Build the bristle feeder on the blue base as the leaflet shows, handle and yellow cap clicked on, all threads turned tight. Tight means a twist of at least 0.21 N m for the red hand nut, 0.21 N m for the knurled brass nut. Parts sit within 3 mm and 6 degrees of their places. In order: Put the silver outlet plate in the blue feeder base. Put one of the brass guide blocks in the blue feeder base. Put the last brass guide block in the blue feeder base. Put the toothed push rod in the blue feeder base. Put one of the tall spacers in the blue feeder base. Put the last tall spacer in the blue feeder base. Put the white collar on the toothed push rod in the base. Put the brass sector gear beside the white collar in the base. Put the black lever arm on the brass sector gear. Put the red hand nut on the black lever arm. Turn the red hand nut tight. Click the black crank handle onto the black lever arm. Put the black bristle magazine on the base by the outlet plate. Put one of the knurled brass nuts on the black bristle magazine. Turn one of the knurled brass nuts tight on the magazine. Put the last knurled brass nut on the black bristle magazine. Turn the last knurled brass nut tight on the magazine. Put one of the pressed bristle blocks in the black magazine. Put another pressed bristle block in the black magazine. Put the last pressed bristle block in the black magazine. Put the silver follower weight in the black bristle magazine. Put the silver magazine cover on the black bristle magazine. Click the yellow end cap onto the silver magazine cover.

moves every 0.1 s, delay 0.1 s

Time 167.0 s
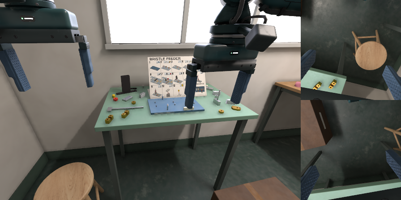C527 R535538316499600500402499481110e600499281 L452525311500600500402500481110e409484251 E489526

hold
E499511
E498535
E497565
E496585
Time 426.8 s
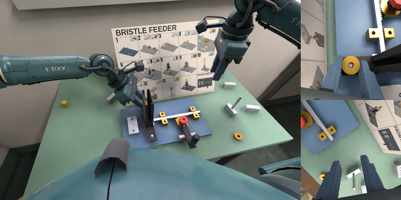C550 R552572335499600499513501599032e613541296 L494602328555583490482500402027e406541290 E488550

L500499498501535499510
L500499498501522499508
L500501499500508500500
L500501500
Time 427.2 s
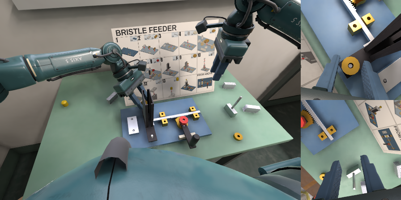C550 R552572335499600499513501599032e613541296 L494602328549582471447501415036e413544293 E488550

L500501500500498500500
L500500500500486500500
L500500501500472500500e476488490
L500499502500465500500
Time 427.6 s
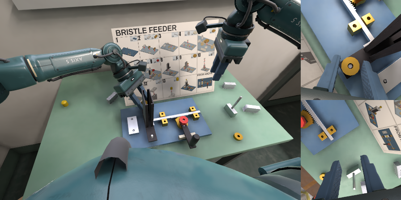C550 R552572335499600499513501599032e613541296 L494602328550582473452501412035e411544293 E488550

L500499502500463500500
L500500502499463500500
L500500501499466500465
L500500500500478500500
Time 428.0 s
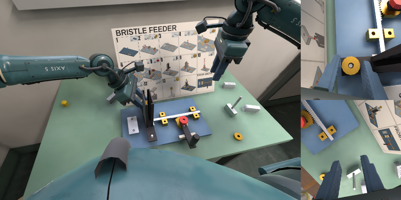C550 R552572335499600499513501599032e613541296 L494602329556583502502501400035e402536288 E488550

hold
hold
L500500500499503500500
L500500500500515500500
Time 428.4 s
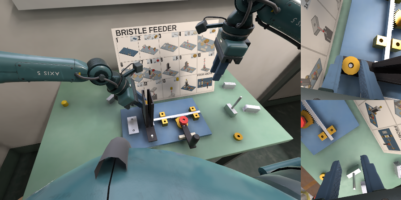C550 R552572335499600499513501599032e613541296 L494602329555582513521502402027e402531288 E488550

L500500499500528500500
L500500499500535499500
L500500498500536499500
L500500498501536500500
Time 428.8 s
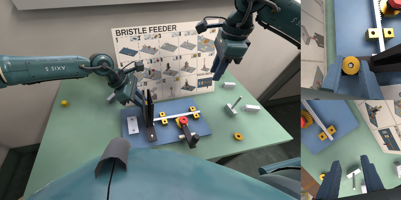C550 R552572335499600499513501599032e613541296 L494602328556582490481501402026e406541290 E488550

L500500498501534500510
L501500498500522500509
hold
hold
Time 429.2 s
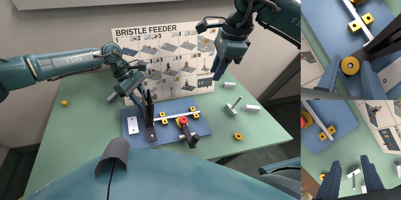C550 R552572335499600499513501599032e613541296 L494602328548582470446500416035e413544294 E488550

L499500501501497500500
L500500501501485500500
L500500502500472500500e475489489
L500500501500465500500
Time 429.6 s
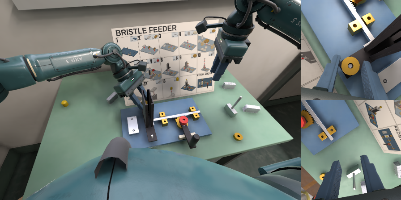C550 R552572335499600499513501599032e613541296 L494602328550583474453501412035e411544293 E488550

L500499502500464500500
L500500501499464500500
L500500502499466500465
L500500500499478499500
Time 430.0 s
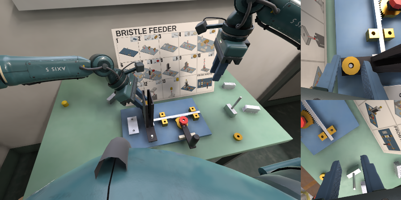C550 R552573335499600499513501599032e613541296 L494603329556583505508501400035e402534288 E488550

L500499500500491499500
hold
L500500500500503500500
L500500500500515501500
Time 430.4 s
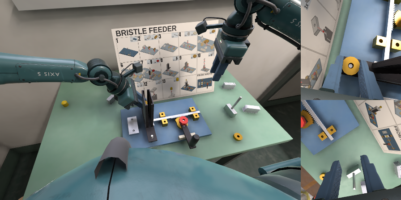C550 R552573335499600499513501599032e613541296 L494603329555582513521501402025e402532288 E488550

L500500499500528501500
L500500499500535500500
L500500498501536500500
L500500498501536500500
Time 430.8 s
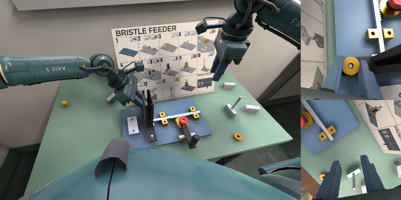C550 R552573335499600499513501599032e613541296 L494603328556583493488500401025e404540289 E488550

L499500498501534500500
L499500499501522499500
hold
hold
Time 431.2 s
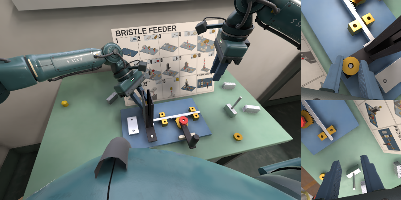C550 R552573335499600499513501599032e613541296 L494603328548582470446500416025e413545293 E488550

hold
L500500499501500500510
hold
L500500500
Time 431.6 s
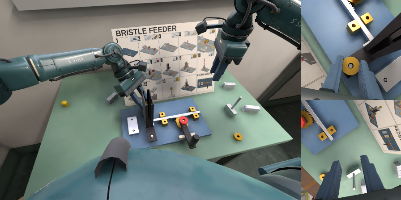C550 R552573335499600499513501599032e613541296 L494603328548582469445500416028e414545294 E488550

hold
L500500501500497500500
L500500501500485500500e488494496
L500500501500472500500
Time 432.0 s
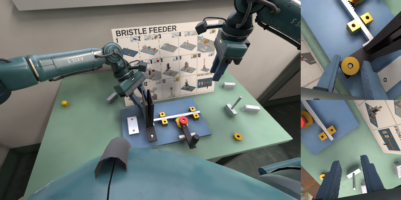C550 R552573335499600499513501599032e613541296 L494603328549582471448501414035e412544293 E488550

L500500501500465500500
L500500501500464500500
L500500502500464500500
L500499502499466499465e492469494
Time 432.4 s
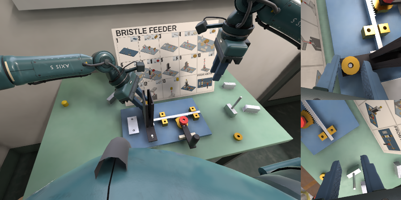C550 R552572335499600499513501599032e613541296 L494603329556583498495501400035e402537288 E488550

L500499501499478499500
hold
hold
L500500500500502500500
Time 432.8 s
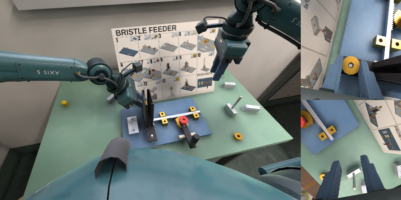C550 R552572335499600499513501599032e613541296 L494602329555582513521501402025e402530288 E488550

L500501500500514500500
L500501499500528500500
L500501499500535500500
L500501499500536500500
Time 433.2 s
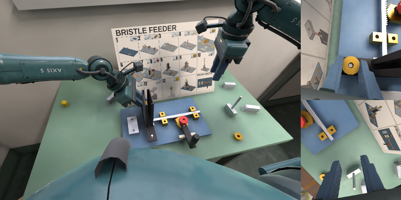C550 R552572335499600499513501599032e613541296 L494602329557582502501501400025e402536288 E488550

L500501498501537500500
L500501498501535500510
L500501498501522500500
hold
